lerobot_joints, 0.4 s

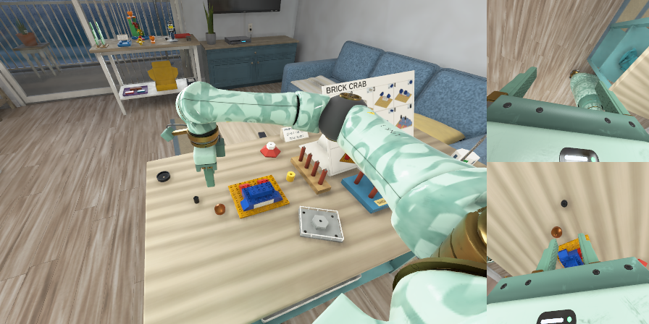R joints 94 37 -81 95 122 -116 33, 539 -180 892, 0 0 -100, 90 -45 0, 38. L joints 116 57 -81 84 -141 144 152, 533 382 1063, 0 0 -100, 0 -100 0, 110. Torso joints 238. Base. Camera 179 -46 1279, 62 -41 -67, -56 -83 0
{"right_j1.pos": 94.0, "right_j2.pos": 37.0, "right_j3.pos": -81.3, "right_j4.pos": 95.4, "right_j5.pos": 122.3, "right_j6.pos": -116.0, "right_j7.pos": 32.8, "right_grip.pos": 35, "left_j1.pos": 115.9, "left_j2.pos": 56.9, "left_j3.pos": -81.0, "left_j4.pos": 84.4, "left_j5.pos": -141.2, "left_j6.pos": 144.0, "left_j7.pos": 152.2, "left_grip.pos": 100, "t1.pos": 238.2, "forward.pos": 0.0, "left.pos": 0.0, "turn_left.pos": 0.0}

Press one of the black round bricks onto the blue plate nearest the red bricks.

{"right_j1.pos": 89.7, "right_j2.pos": 25.3, "right_j3.pos": -82.3, "right_j4.pos": 82.2, "right_j5.pos": 113.7, "right_j6.pos": -110.1, "right_j7.pos": 34.5, "right_grip.pos": 35, "left_j1.pos": 115.9, "left_j2.pos": 56.9, "left_j3.pos": -80.9, "left_j4.pos": 84.5, "left_j5.pos": -141.2, "left_j6.pos": 144.0, "left_j7.pos": 152.2, "left_grip.pos": 100, "t1.pos": 238.2, "forward.pos": 0.0, "left.pos": 0.0, "turn_left.pos": 0.0}
